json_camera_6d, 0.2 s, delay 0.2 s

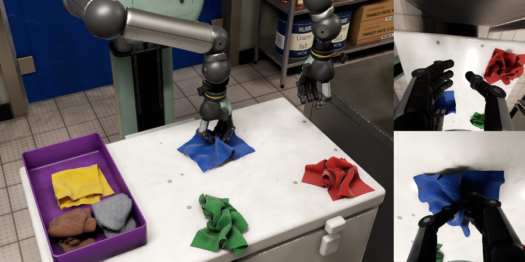R 51 21 1441, 0 79 61, 86 -32 41, 3, tips 0 -8 142, 23 9 145, 0 13 146, -23 11 145. L 341 -88 1425, 1 79 61, 42 55 -72, 23, tips 0 21 145, 23 -19 146, 0 -19 146, -23 -20 147. Base. Camera 1780, 0 -80 -60
{"right": {"position": [0.051, 0.021, 1.441], "rotation": [-0.517, -0.520, 0.680, 0.856, -0.316, 0.410], "gripper": 0.003, "thumb": [0.000, -0.008, 0.142], "index": [0.023, 0.009, 0.145], "middle": [0.000, 0.013, 0.146], "ring": [-0.023, 0.011, 0.145]}, "left": {"position": [0.341, -0.088, 1.425], "rotation": [0.907, -0.265, 0.328, 0.421, 0.550, -0.721], "gripper": 0.023, "thumb": [0.000, 0.021, 0.145], "index": [0.023, -0.019, 0.146], "middle": [0.000, -0.019, 0.146], "ring": [-0.023, -0.020, 0.147]}, "base": [0.000, 0.000, 0.000]}

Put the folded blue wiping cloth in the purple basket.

{"right": {"position": [0.051, -0.012, 1.416], "rotation": [-0.517, -0.521, 0.679, 0.856, -0.315, 0.410], "gripper": 0.000, "thumb": [0.000, -0.003, 0.140], "index": [0.023, 0.008, 0.144], "middle": [0.000, 0.008, 0.145], "ring": [-0.023, 0.011, 0.144]}, "left": {"position": [0.341, -0.088, 1.425], "rotation": [0.907, -0.265, 0.328, 0.421, 0.550, -0.721], "gripper": 0.023, "thumb": [0.000, 0.021, 0.145], "index": [0.023, -0.020, 0.146], "middle": [0.000, -0.020, 0.146], "ring": [-0.023, -0.020, 0.147]}, "base": [0.000, 0.000, 0.000]}
